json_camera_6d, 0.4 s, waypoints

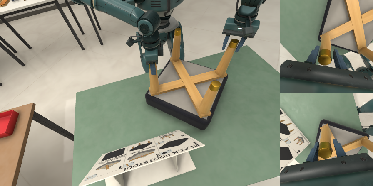R 61 -113 632, 15 57 81, 5 -82 57, 43. L 411 -205 631, 14 57 81, -88 -30 37, 45. Base. Camera 752, -14 -56 -81
{"right": {"position": [0.061, -0.113, 0.632], "rotation": [-0.988, 0.043, 0.149, 0.050, -0.821, 0.569], "gripper": 0.043}, "left": {"position": [0.411, -0.205, 0.631], "rotation": [-0.456, 0.764, -0.456, -0.878, -0.304, 0.370], "gripper": 0.045}, "base": [0.000, 0.000, 0.000]}

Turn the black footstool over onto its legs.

{"right": {"position": [0.061, -0.111, 0.634], "rotation": [-0.988, 0.047, 0.145, 0.044, -0.823, 0.566], "gripper": 0.065}, "left": {"position": [0.411, -0.205, 0.634], "rotation": [-0.454, 0.767, -0.454, -0.879, -0.302, 0.369], "gripper": 0.065}, "base": [0.000, 0.000, 0.000]}
